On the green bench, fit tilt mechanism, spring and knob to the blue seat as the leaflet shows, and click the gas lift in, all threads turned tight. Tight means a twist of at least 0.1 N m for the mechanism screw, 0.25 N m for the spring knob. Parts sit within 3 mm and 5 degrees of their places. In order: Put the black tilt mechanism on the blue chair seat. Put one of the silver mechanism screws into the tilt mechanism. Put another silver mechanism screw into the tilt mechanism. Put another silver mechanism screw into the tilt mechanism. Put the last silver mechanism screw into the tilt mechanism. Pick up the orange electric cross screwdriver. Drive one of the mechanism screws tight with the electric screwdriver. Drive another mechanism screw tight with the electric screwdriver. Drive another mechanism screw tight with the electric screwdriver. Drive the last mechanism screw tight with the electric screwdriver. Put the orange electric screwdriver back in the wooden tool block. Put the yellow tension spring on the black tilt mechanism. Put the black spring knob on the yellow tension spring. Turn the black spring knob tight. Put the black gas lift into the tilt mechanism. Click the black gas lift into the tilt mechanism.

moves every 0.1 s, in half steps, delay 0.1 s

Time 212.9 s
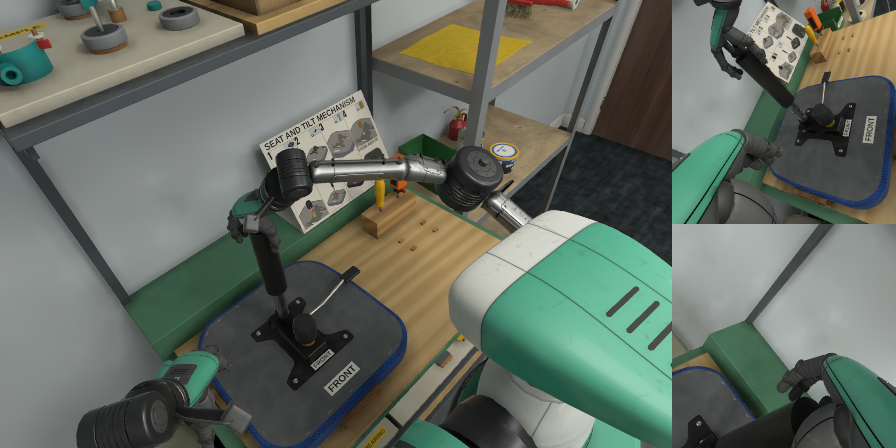C544 R454654399497600504411496545064t515507625i524587626m506586625r490541567l479539560e555633410 L450656319499600500498500400096t515512623i521394624m504394625r487393622l472396602e472658233

R498512498r500498498
R502500504
R504494515
R511494524r500500499
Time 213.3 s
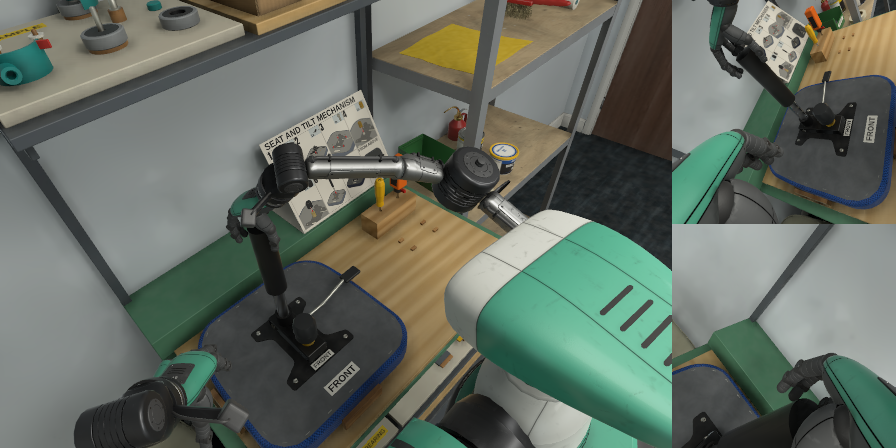C544 R454653399500600501410500544064t515507625i524587626m506586625r490539565l479539560e555633409 L449656320500600500498500400096t515512623i521394624m504394625r487393622l472396602e472658233

R511496524r500501500
R507500513r500501501
R502502504
Rr500501501
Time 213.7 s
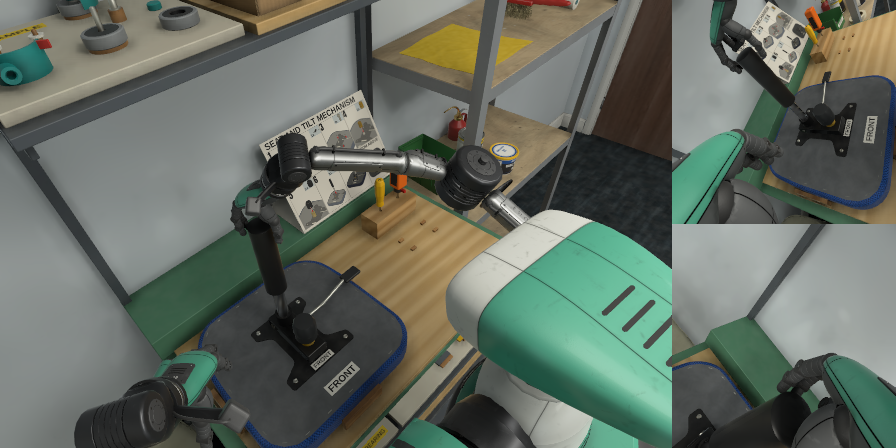C544 R456652403500600500410500544064t515507625i524587626m506586625r490539566l479539560e556633411 L449656320500600500498500400096t515512623i521394624m504394625r487393622l472396602e472658233

Rt500504500i500497500m500495500
hold
Rt500504500i500497500m500495500
Rt500504500i500496500m500495500
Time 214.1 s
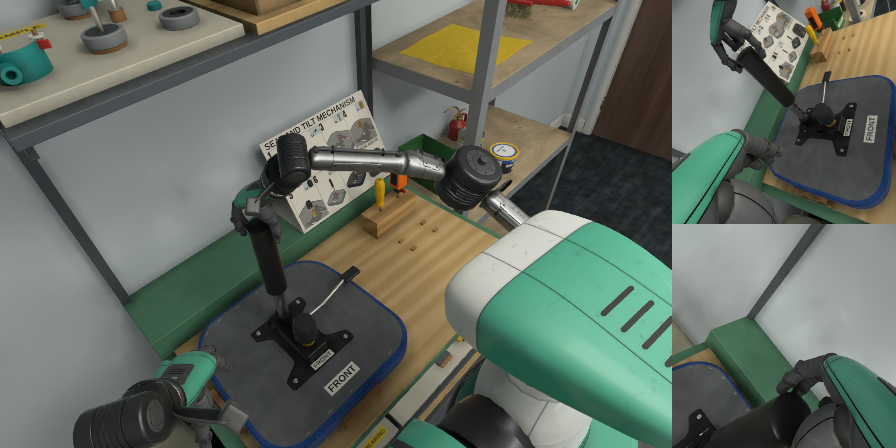C544 R455652403500600500410500544058t515510625i524584626m506582625r490540566l479539560e556633411 L449656319500600500498500400096t515512623i521394624m504394625r487393622l472396602e472658233

Rt500504500m500495500
Rt500504500i500496500m500495500
Rt500504500i500495500m500495500
Rt500504500i500495500m500499500
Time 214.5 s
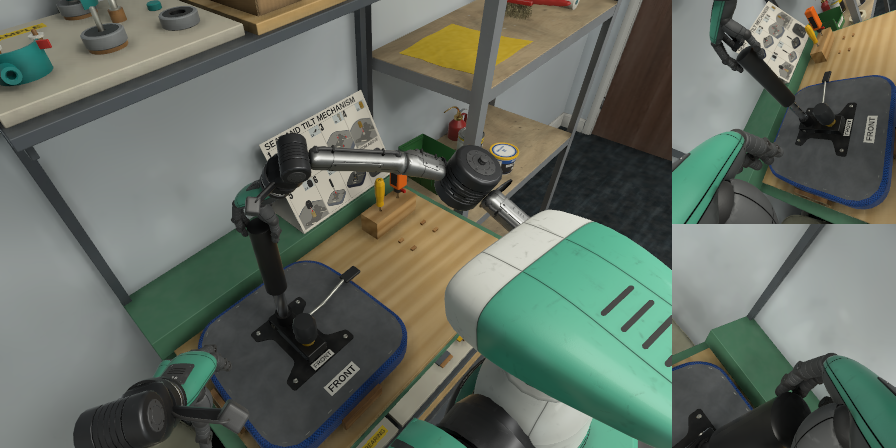C544 R455652403500600500410500544049t515514625i524580626m506577625r490540566l479539560e556633411 L449656319500600500498500400096t515512623i521394624m504394625r487393622l472396602e472658233

Rt500504500i500494500
Rt500499500i500493500m500501500
Rt500501499i500498499m500498499
Rt501514498i499493499m500492498r500500498l500500498
Rt502529493i498487497m500486496r500500497l501500497
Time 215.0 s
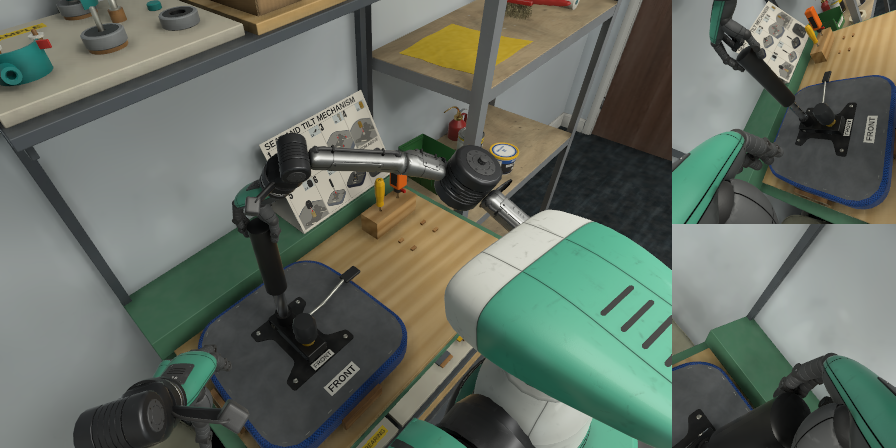C544 R455652403500600500410500545046t515515624i524575626m506577625r490540566l479539560e556633411 L449656320500600500498500400096t515512623i521394624m504394625r487393622l472396602e472658233

Rt503537489i498482496m500483495
Rr500500497l501501497
Rt504536489i498481495m500482494r500500497
Rl501500498
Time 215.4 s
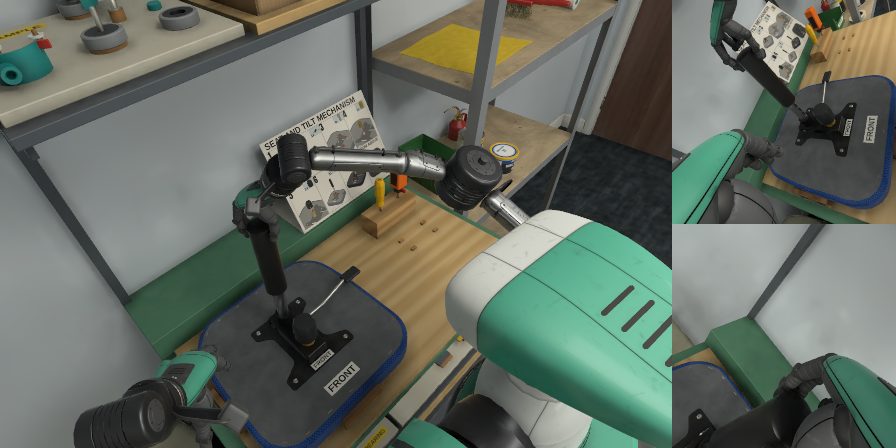C544 R455653403500600500410500544042t515518624i525575626m506576625r490540563l479539556e556634411 L449656319500600500498500400096t515512623i521394624m504394625r487393622l472396602e472658233

Rr500500497l500500498
hold
Rr500501497l500500498
hold
R498502500r500501498l500501498
hold
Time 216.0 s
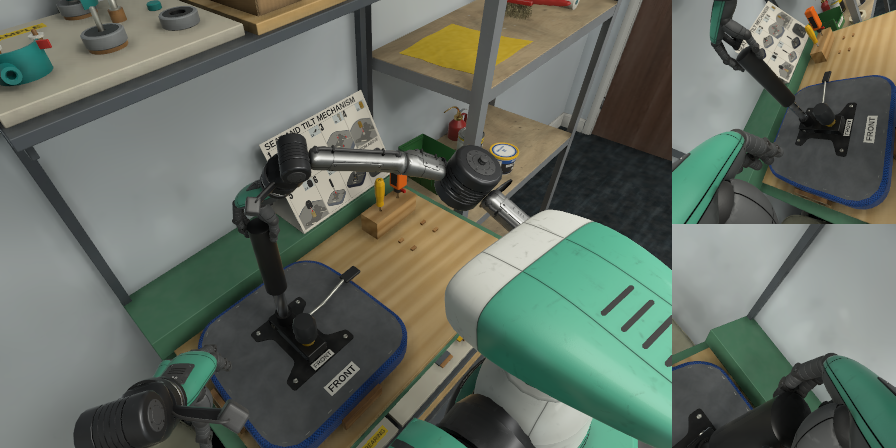C544 R455653403500600500410500545042t515518624i525574625m506575625r490541558l479540553e556633411 L449656320500600500498500400096t515512623i521394624m504394625r487393622l472396602e472658233

hold
Rr500501499l500501499
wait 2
R498498500r499501499
R498494500
R498490500
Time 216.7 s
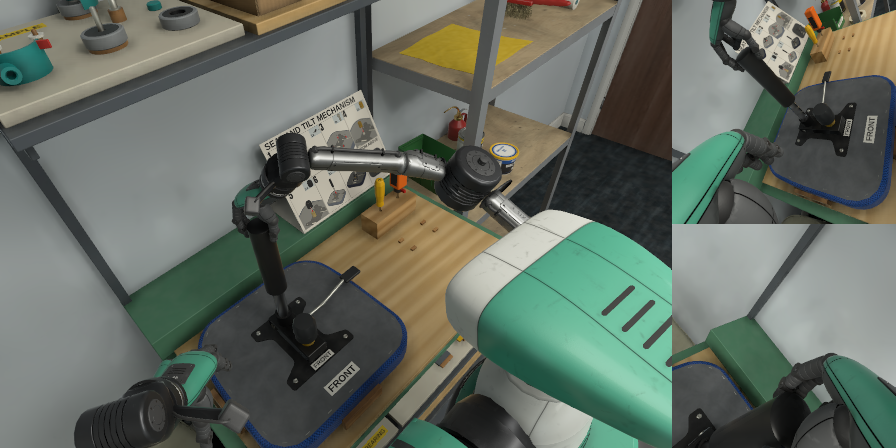C544 R455652403501600500410501545042t515518624i525574625m506575625r490542556l478541551e556634411 L449656320500600500498500400096t515512623i521394624m504394625r487393622l472396602e472658233

R500486500
R500486500
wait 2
R500494500
R500500500t503529492i498487497m499487496
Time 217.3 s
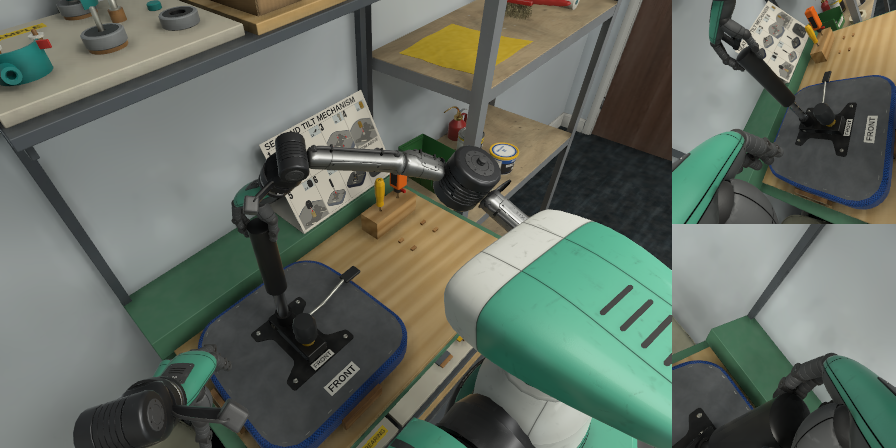C544 R455652403501600500410501544042t515517625i525573625m506574625r490542556l478541551e556633410 L449656320500600500498500400096t515512623i521394624m504394625r487393622l472396602e472658233

R500502500t501510498i499495499m500496499
Rt500499500i500501500m500501500
Rt500499500i500501500
Rt500499500i500502500m500502500
Rt500499500i500503500m500502500
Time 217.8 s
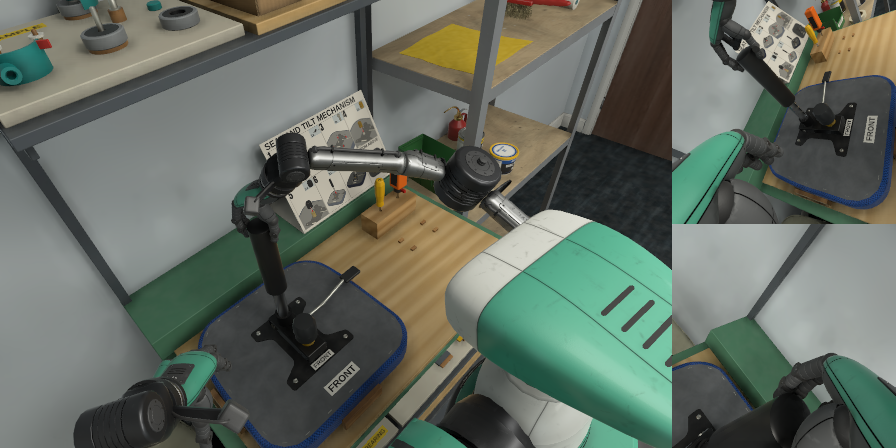C544 R455652403500600500410500544047t515514625i525575625m506576625r490542556l478541551e556634411 L449656320500600500498500400096t515512623i521394624m504394625r487393622l472396602e472658233

Rt500495500i500506500m500506500r500499501l500499501
Rt500494500i499506500m500507500r501497503l500499504
Rt500496500m500504500r500498506l500499503
Rt500500499r500499505l501499506
R500498500t500499500i500504500m500502500l501499504
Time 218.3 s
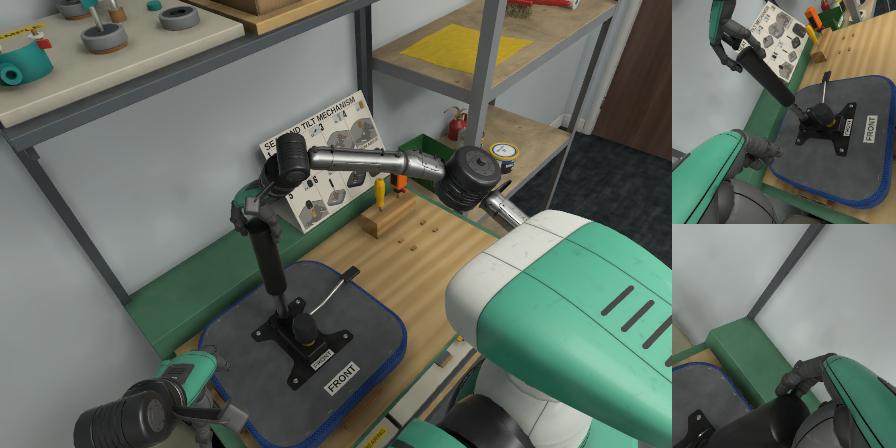C544 R455652403500600500410500544058t515509625i524581625m506583625r490540559l478540554e556634411 L449656319500600500498500400096t515512623i521394624m504394625r487393622l472396602e472658233

R500478500t500495500i500508500m500507500r500500502l501499504
R502454498r500500502
R512432499r500500502
R526424501r500500502l500500501
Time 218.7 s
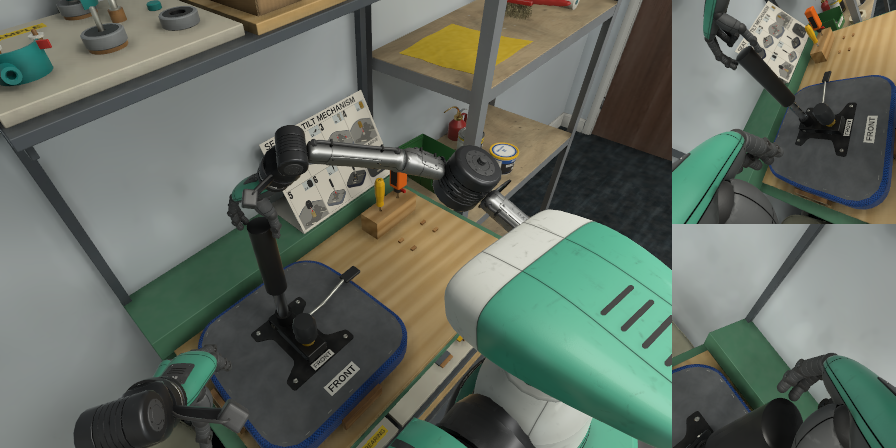C544 R455647403500600500410500544067t515506624i524588625m506588625r490540563l479539559e555632409 L449656320500600500498500400096t515512623i521394624m504394625r487393622l472396602e472658233

R558444503r500500502e539470515
R586474506e569480547
R602498508
R606508509
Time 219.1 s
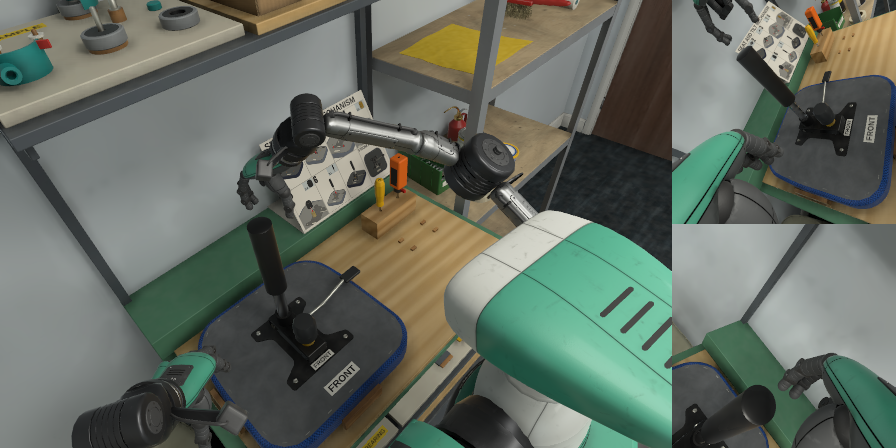C544 R465636404500600500410500544070t515504624i524589625m506589625r490540566l478539559e562626412 L449657319500600500498500400096t515512623i521394624m504394625r487393622l472396602e472658233

R602510506
R594510505
R576508503
R556508503
